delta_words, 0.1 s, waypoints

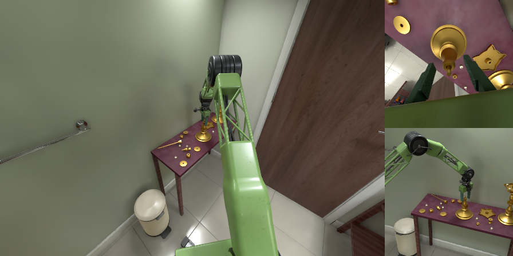R 103 647 983, 0 100 0, -30 0 95, 64. Base. Head -9 35. Camera 1504, 0 58 81, 100 0 0

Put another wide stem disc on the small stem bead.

R left 10 up 10 near 10 tipaway 0 B500500500 E501500
